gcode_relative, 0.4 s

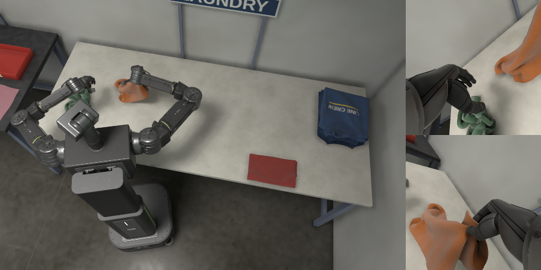R 562 -149 1062, 17 2 -99, 98 10 17, 2, tips 13 33 104, 14 48 105, 4 48 105, -11 42 102, -23 43 92. L 569 109 1003, 9 -2 -100, -97 21 -9, 46, tips 12 -10 104, 18 -68 105, 3 -69 105, -11 -69 102, -23 -71 92. Base. Camera -549 -325 2467, 44 -9 -89, -15 -99 2

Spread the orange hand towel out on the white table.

T1 G91 G1 X0.0 Y0.0 Z0.0 A0.0 B0.0 C0.0 S0.0
T2 G91 G1 X0.0 Y0.0 Z0.0 A0.0 B0.0 C0.0 S45.7
